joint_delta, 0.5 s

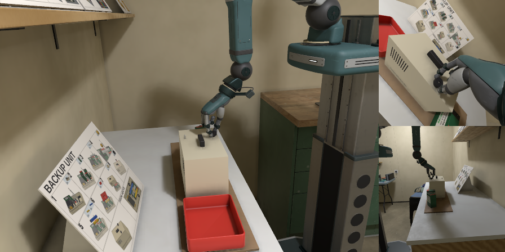R joints -2 51 131 -40 -2, 484 31 186, 1 -3 -100, 100 7 0, 2, tips 2 35 124, 28 60 126, 7 44 69. Torso joints 952. Camera 785 1007 587, -20 -92 -35, -97 23 -5

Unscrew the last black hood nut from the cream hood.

R500501500500499515t512490500i488509500m500500499
